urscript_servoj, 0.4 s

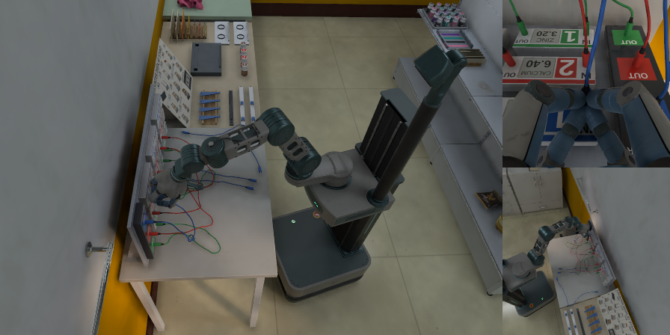R joints 5 -14 24 80 18 44 -37, 782 -11 1056, 51 -14 -85, 76 52 38, 3, tips 0 -14 155, 13 0 156, 0 8 153, -9 0 153. Torso joints 579. Base. Camera 752 764 2189, -23 -57 -79, -94 33 4
servoj([0.0879, -0.2370, 0.4241, 1.4021, 0.3071, 0.7682, -0.6446])
rq_move(251)
set_thumb([0.000, -0.014, 0.155])
set_index([0.013, 0.000, 0.156])
set_middle([0.000, 0.008, 0.153])
set_ring([-0.009, 0.000, 0.153])
set_torso([0.579])
set_base([0.000, 0.000, 0.0000])

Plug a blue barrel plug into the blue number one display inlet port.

servoj([0.0903, -0.2452, 0.4143, 1.4410, 0.3165, 0.6681, -0.6432])
rq_move(255)
set_thumb([0.000, 0.012, 0.137])
set_index([-0.025, 0.000, 0.123])
set_middle([0.000, -0.025, 0.126])
set_ring([0.024, 0.000, 0.126])
